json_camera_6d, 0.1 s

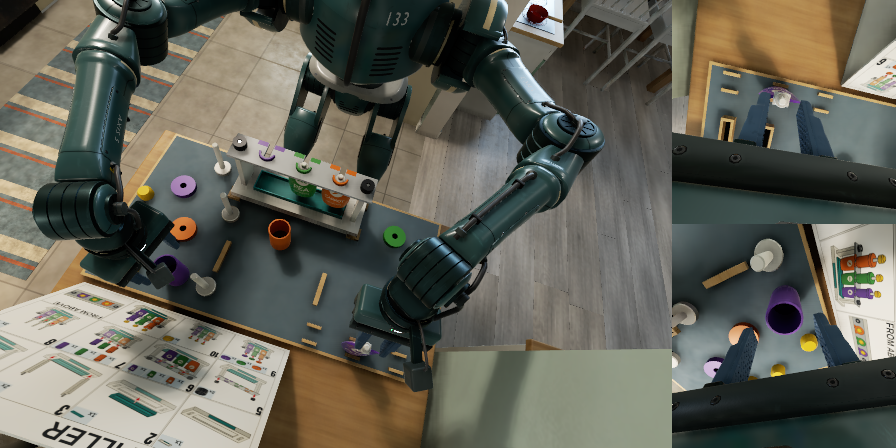R -306 63 523, -14 37 92, -44 80 -39, 62. L 58 191 480, -23 66 71, -95 -31 -1, 30. Base. Camera 1416, 14 -39 -91
{"right": {"position": [-0.306, 0.063, 0.523], "rotation": [0.886, 0.461, -0.055, -0.443, 0.805, -0.395], "gripper": 0.062}, "left": {"position": [0.058, 0.191, 0.480], "rotation": [-0.214, 0.680, -0.701, -0.950, -0.313, -0.014], "gripper": 0.030}, "base": [0.000, 0.000, 0.000]}

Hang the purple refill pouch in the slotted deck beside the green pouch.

{"right": {"position": [-0.306, 0.063, 0.523], "rotation": [0.886, 0.461, -0.055, -0.443, 0.805, -0.394], "gripper": 0.062}, "left": {"position": [0.057, 0.192, 0.484], "rotation": [-0.213, 0.679, -0.702, -0.950, -0.313, -0.014], "gripper": 0.030}, "base": [0.000, 0.000, 0.000]}
